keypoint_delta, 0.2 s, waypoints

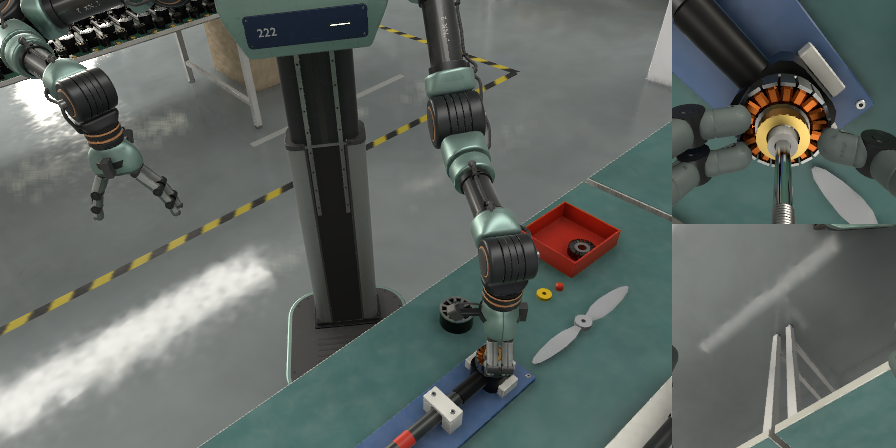R -431 574 782, 0 100 0, 100 0 4, 126, tips 0 -75 146, 12 74 147, -12 74 147. L 200 794 569, 1 100 0, 12 0 99, 35, tips 0 27 129, 12 -25 131, -12 -25 131. Base. Camera 868, -6 64 77, 100 10 0

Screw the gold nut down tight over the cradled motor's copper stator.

R500500500500500500500500500 L501500499469500502527500501t500500500i500500500m500500500 B500500500
